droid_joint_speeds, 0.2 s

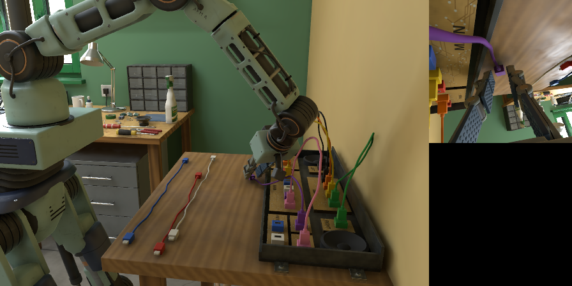R joints 3 63 6 78 38 68 39, 515 188 31, -34 64 -69, -88 -47 0, 24. Torso joints 422. Base. Camera 567 -712 384, -17 94 -29, 98 17 -1

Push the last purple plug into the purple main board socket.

[-0.03, 0.03, 0.02, 0.02, 0.02, -0.07, -0.01, 0.83, 0.000, 0.000, 0.000, 0.00]
